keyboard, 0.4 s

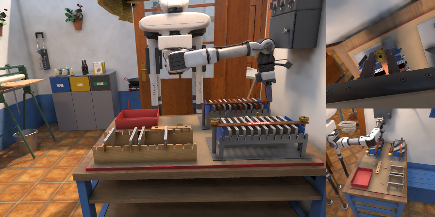R 462 252 941, 17 99 -1, -26 4 -96, 25. Base. Camera 391, -1 29 96, 100 5 0

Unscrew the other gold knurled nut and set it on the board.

> k8 q50 j1 x25
